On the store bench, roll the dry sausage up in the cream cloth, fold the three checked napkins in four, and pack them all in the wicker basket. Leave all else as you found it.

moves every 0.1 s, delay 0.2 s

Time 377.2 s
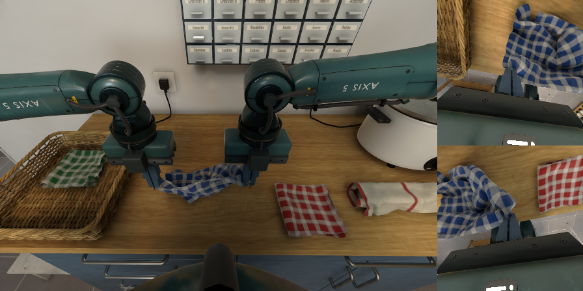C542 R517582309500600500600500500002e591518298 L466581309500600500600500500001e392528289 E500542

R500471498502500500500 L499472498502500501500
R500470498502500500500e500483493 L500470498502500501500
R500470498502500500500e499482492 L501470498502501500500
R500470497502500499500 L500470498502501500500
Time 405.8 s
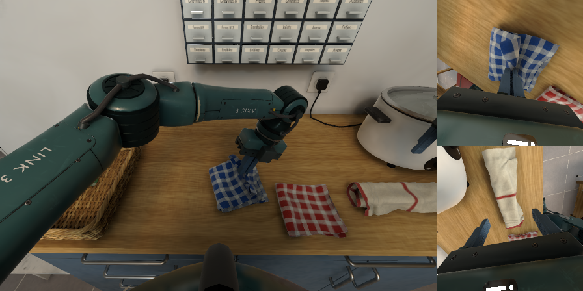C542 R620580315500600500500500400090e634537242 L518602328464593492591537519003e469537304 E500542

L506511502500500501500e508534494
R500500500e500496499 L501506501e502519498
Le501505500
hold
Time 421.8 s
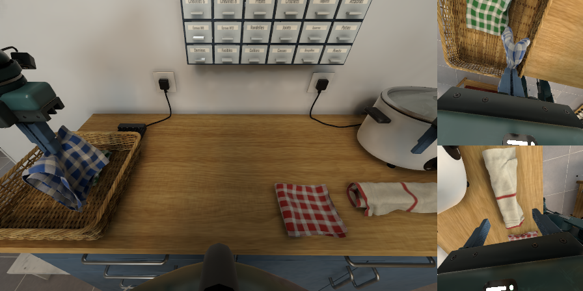C542 R620580315500600500500500400090e634537242 L418565314500600501600500502002e371533259 E500542

L495519500
L496516500500500499500
L496514500500500498500
L496513500500500497500
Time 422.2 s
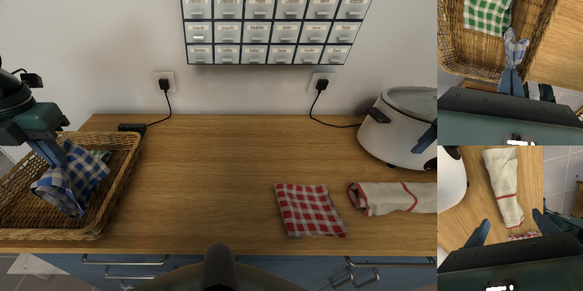C542 R620580315500600500500500400090e634537242 L416574314500600501600500502002e369535256 E500542

L496511500
L495511500500500498500
L495511500500501497500
L493511500500500497500
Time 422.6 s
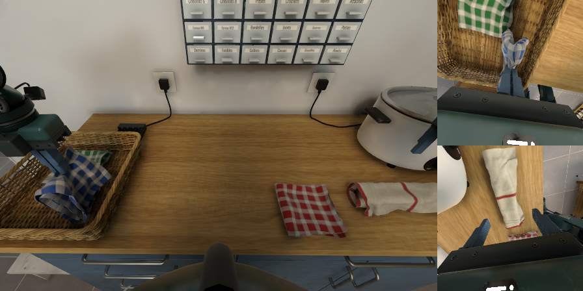C542 R620580315500600500500500400090e634537242 L414580314503600500600497502002e368537254 E500542

L492511500500500497500
L491510500500500496500
L490510500501500496500
L489510499501500496500
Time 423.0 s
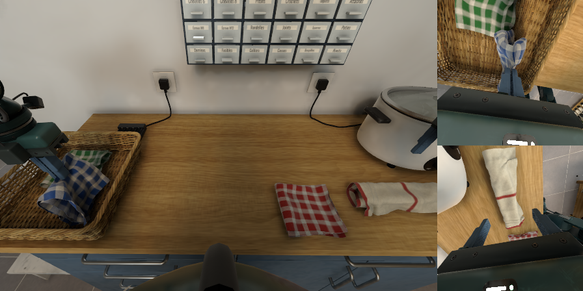C542 R619580315500600500500500400090e634537242 L411585314508600500600492501002e367539249 E500542

L489510499500500496500
L490510500
L489511501500500498500
L488511500
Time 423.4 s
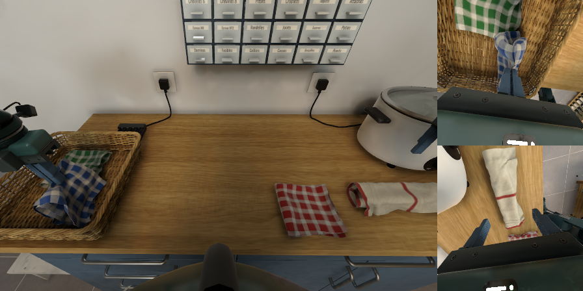C542 R620580315500600500500500400090e634537242 L406590314514599501599486502002e366540245 E500542

L488510500500500499500
L489510500500500498500
L489510500
L489510500500500498500
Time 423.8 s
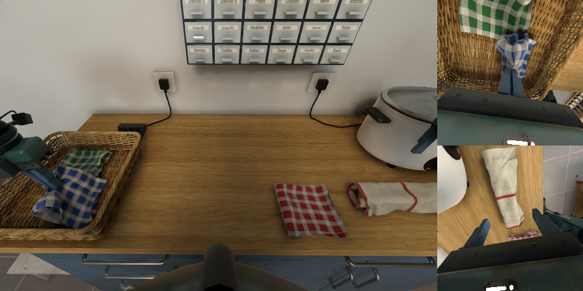C542 R620580315500600500500500400090e634537242 L402594314516599501599484502002e366540243 E500542

L489510500
L488510500
L487510500500500501500
L487510500500500502500
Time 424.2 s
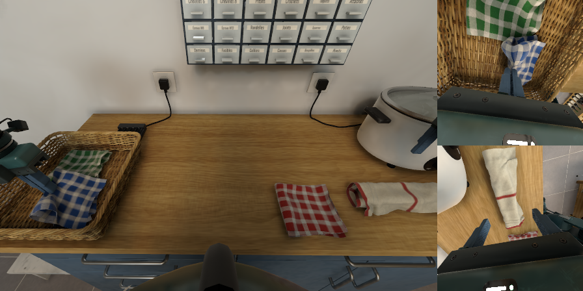C542 R620580315500600500500500400090e634537242 L397598314519598500598481502002e366541241 E500542

L487509500
L487508500500500502500
L487508500
L488508500500500502500
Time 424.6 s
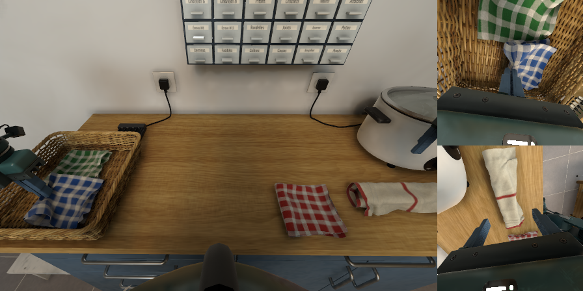C542 R619580315500600500500500400090e634537242 L391603314517599500599483502002e365541240 E500542

L488507500500500503500
L488505500500500504500
L488505500500500504500
L489505500500500504500
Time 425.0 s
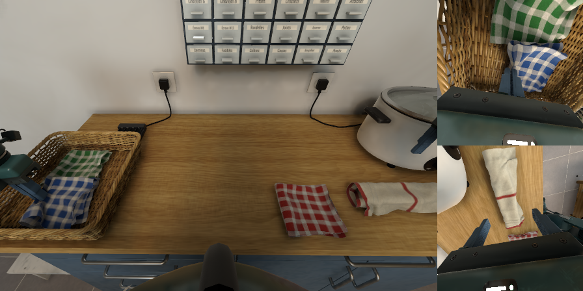C542 R620580315500600500500500400090e634537242 L386606314514599500599486502002e365541240 E500542

L490505500500500504500
L494503500
L498501500
hold
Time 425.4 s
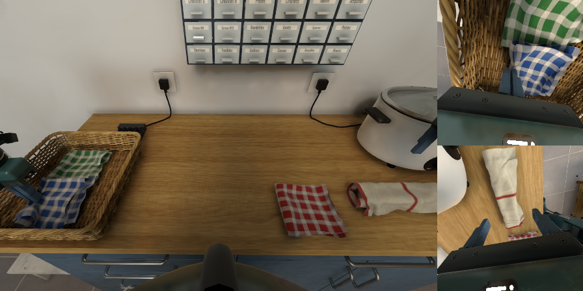C542 R620580315500600500500500400090e634537242 L381608314508600500600492502002e365542240 E500542

L500500500
L500500500500500500510
L499500500500500501505
L499500500500500501506
L499500500500500501500
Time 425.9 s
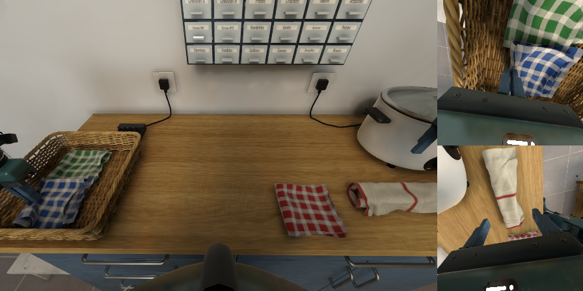C542 R619580315500600500500500400090e634537242 L380609314507600500600493502007e365542240 E500542

L499501500500500501505
L499501500500499501500
L498500500500499501505
L498500500500500502500
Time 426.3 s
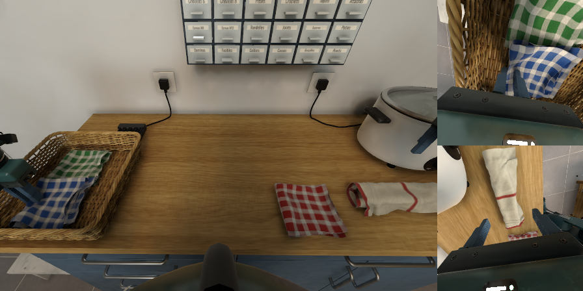C542 R619580315500600500500500400090e634537242 L379609314505600500600495502015e365542240 E500542

L497500500
L497500500500499501500
L495500500500499501500
L494500500500499502500
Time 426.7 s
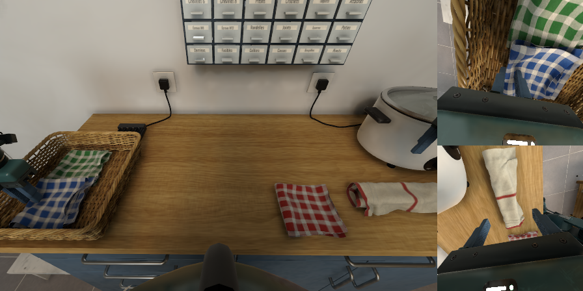C542 R619580315500600500500500400090e634537242 L378609314503600500600497503020e365542240 E500542

L493500499
L493499499500499501500
L494497500500499501500
L496494500
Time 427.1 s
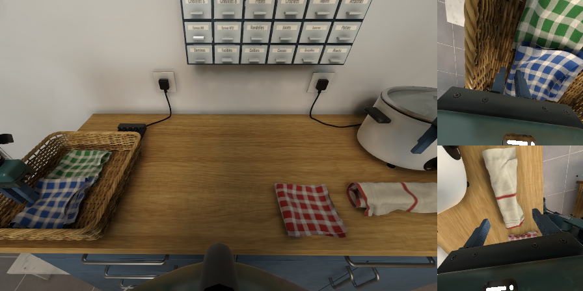C542 R619580315500600500500500400090e634537242 L376609314501600500600499504020e365542239 E500542

L498491500500500501500
L500488500
L501487500
L502486500
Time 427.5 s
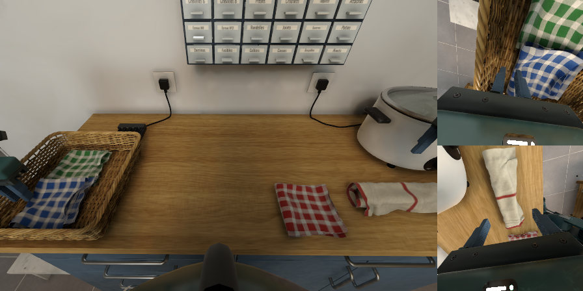C542 R620580315500600500500500400090e634537242 L374605314500600500600500505020e365541239 E500542

L503484501500500500503
L507482501
L511480501500500500504
L513477502
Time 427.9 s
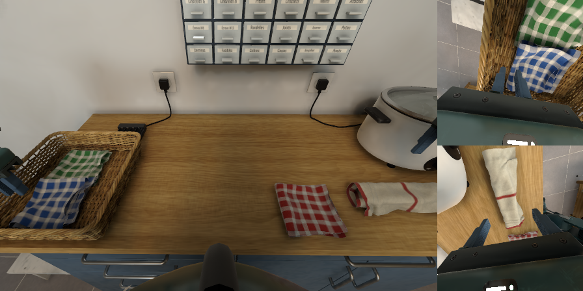C542 R620580315500600500500500400090e634537242 L375599314500600500600500505020e365541238 E500542

L515476502500500500506
L518478502
L519480502500500500504
L522482503
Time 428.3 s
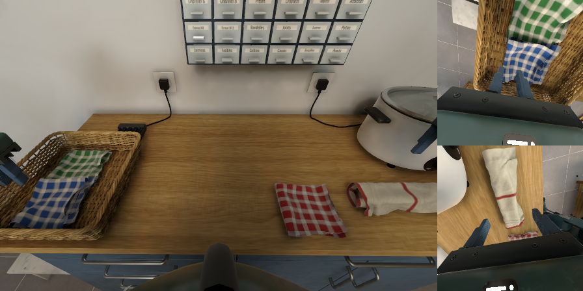C542 R619580315500600500500500400090e634537242 L381589315500600501600500505026e365540240 E500542

L526485503500500500505
Re499500500 L529488503e503495514
L531490503499501499505
L531490503
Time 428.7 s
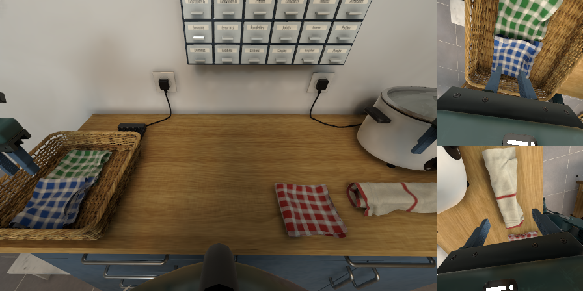C542 R619580315500600500500500400090e634537242 L394581316499600501600500505035e366539246 E500542

L531491502500501500504
L530490503
L528491503
L518495502
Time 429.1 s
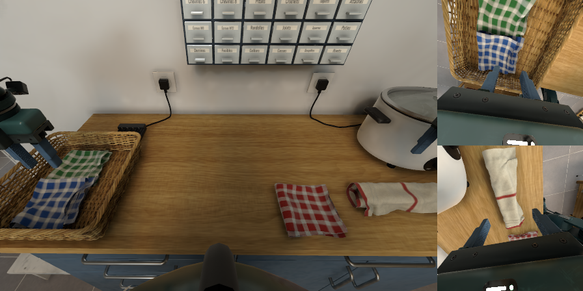C542 R619580315500600500500500400090e634537242 L406577317500600501600500503044e368538252 E500542

L506498500
hold
hold
L521501500
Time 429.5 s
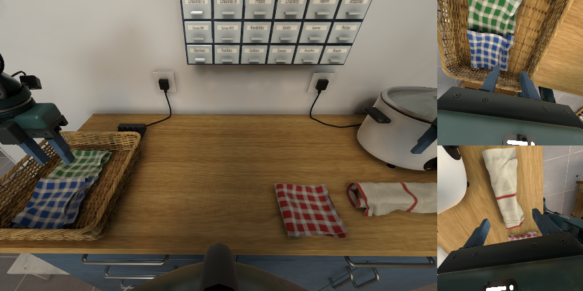C542 R619580315500600500500500400090e634537242 L412575318500600500600500503044e369537257 E500542

L543503500500501500500e510493524
L552503499
L551502499
L551503499
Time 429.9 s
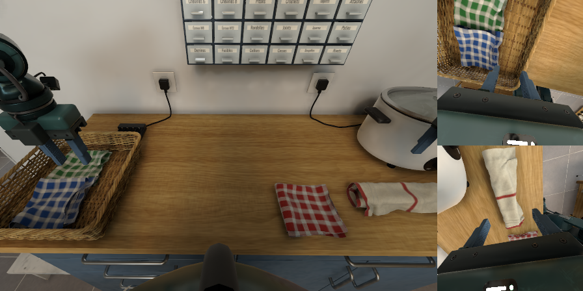C542 R620580315500600500500500400090e634537242 L424576318500600501600500503044e371535262 E500542

L551504499
L550504498500501500500
L549504498e527494532
L547506499
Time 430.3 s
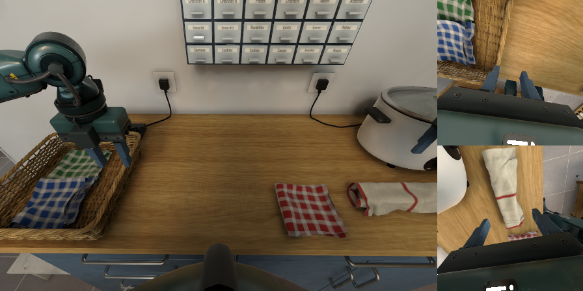C542 R620580315500600500500500400090e634537242 L447577317499600501600501502044e380534277 E500542

L546507499
L546508498500501499500
L545509497
L545510498
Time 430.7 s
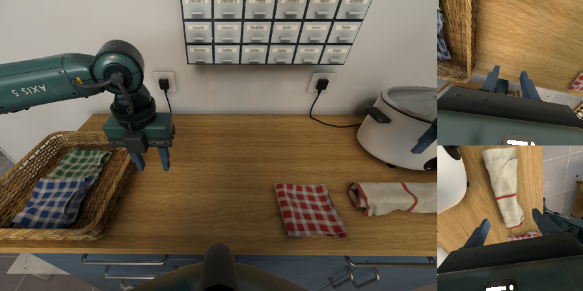C542 R619580315500600500500500400090e634537242 L468580316499600500600501501044e394532291 E500542

L545510498
L545509498e541499518
L545509498500501500500
L545509498
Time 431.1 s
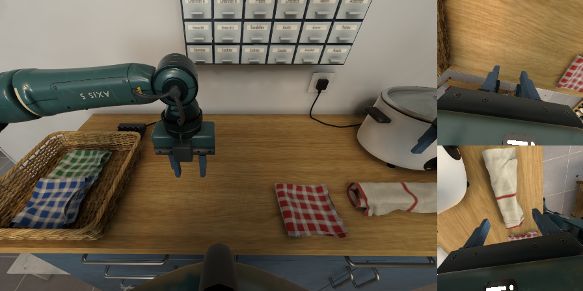C542 R619580315500600500500500400090e634537242 L488584314500600500600500501044e410533302 E500542

L545510498
L544510498
L542510498
L538510499
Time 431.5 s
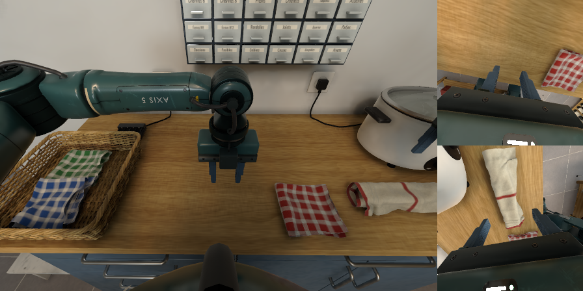C542 R619580315500600500500500400090e634537242 L508588313499600500600501500044e430534308 E500542

L535512499
L532513499
L531512499501501500500
L530512499
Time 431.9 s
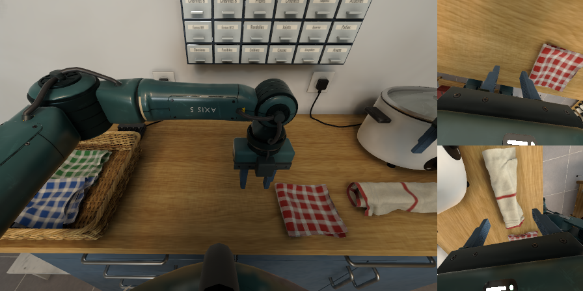C542 R619580315500600500500500400090e634537242 L524593312499600499600501500044e447536309 E500542

L530513499
L530513499
L528511499
L518507500501500499500
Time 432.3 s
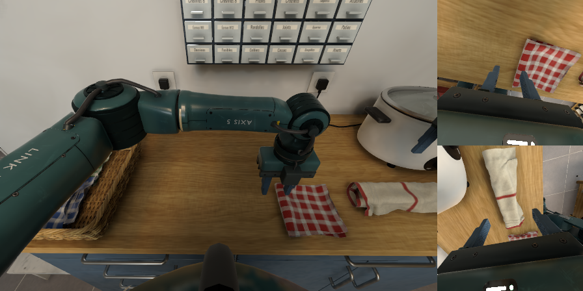C542 R620580315500600500500500400090e634537242 L538599312499600500600501499044e460539307 E500542

hold
hold
hold
L501507499
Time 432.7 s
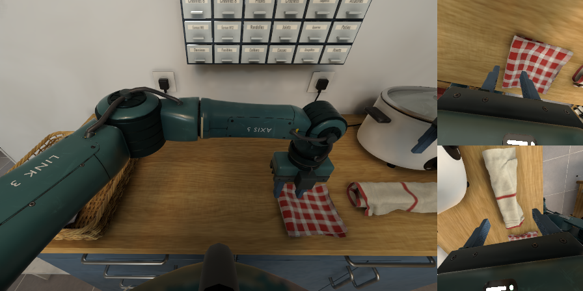C542 R620580315500600500500500400090e634537242 L544601311500600501600500499044e468541305 E500542

L501514498
L501518497
L502517497
L502514498
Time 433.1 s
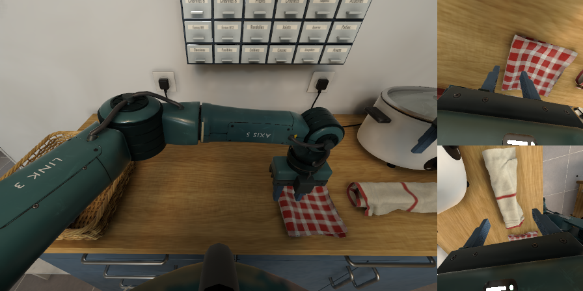C542 R619580315500600500500500400090e634537242 L544605311500600501600500499044e468543305 E500542

L501511499
L501511500
L501510500
L501507500
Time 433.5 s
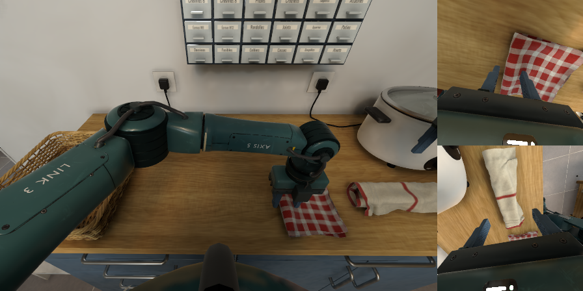C542 R620580315500600500500500400090e634537242 L545612310500600501600500499044e470547304 E500542

L500505500
L500504500
L500504500
hold
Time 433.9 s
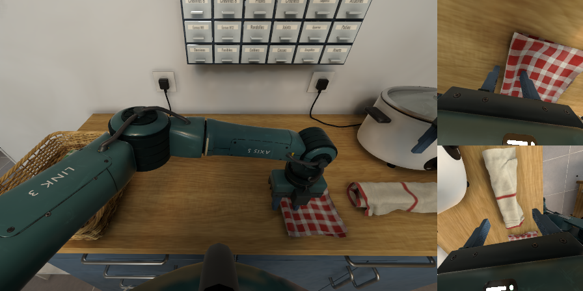C542 R620580315500600500500500400090e634537242 L545614310500600501600500499044e470548304 E500542

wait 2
L501502500500500501495
L502502500500500501490
L502503500
L501503500500500500495
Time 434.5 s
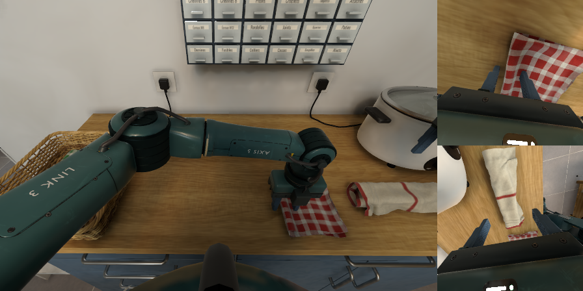C542 R620580315500600500500500400090e634537242 L545614310500600501600500499040e470548304 E500542

L502502500
L502502501500500501495
L503502500
L502502500500500501495
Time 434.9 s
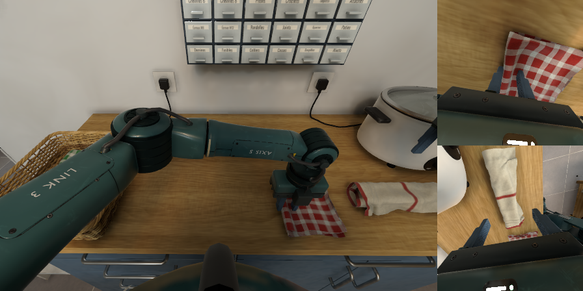C542 R620580315500600500500500400090e634537242 L547614310501600501600499499025e471548303 E500542

L502503500
L502503500500500500495
L503502500
L503502500500499500495
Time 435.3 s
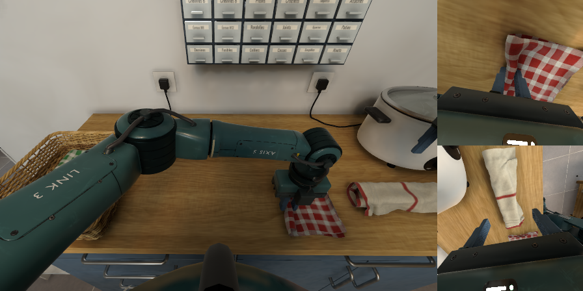C542 R620580315500600500500500400090e634537242 L547614310500600501600500499019e472548303 E500542

L503502500
L503502500500500500493
L503502500
L503503500500500500494
